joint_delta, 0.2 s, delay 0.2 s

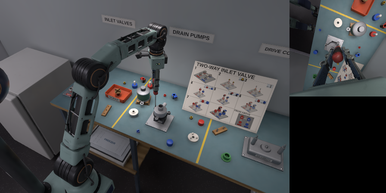R joints 2 25 -13 68 5 88 41, 551 -94 241, -1 0 -100, 82 58 -1, 33. Torso joints 296. Base. Camera -159 -410 868, 65 35 -68, 45 -89 -2

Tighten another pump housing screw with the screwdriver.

R493505487499508499574467 B500500500
